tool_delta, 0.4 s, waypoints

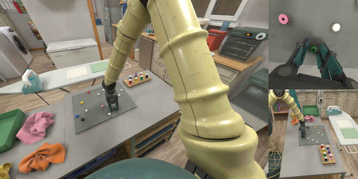R -158 594 483, 0 100 1, 95 0 32, 34. Base. Camera 626, 0 65 76, 100 0 0

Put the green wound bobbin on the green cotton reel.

R500500502500500499466 B500500500
